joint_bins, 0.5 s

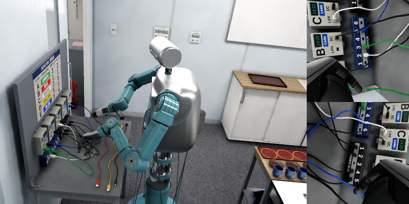R joints 51 41 -88 118 -10 -88 35, 457 -208 142, 41 -64 -65, 84 54 0, 13, tips 15 27 124, 15 67 126, 7 44 74. L joints 25 29 -52 118 -20 -90 10, 463 211 160, 32 66 -68, -90 43 0, 14, tips 15 -26 124, 15 -67 125, 7 -43 74. Torso joints 401. Base. Camera 165 1412 1138, -4 -89 -46, -99 -1 10

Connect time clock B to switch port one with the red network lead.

102 133 130 122 119 89 170 36 128 128 128 128 128 128 128 128 128 99 124 126 119 90 93 173 36 128 128 128 128 128 128 128 128 128 127 128 128 128
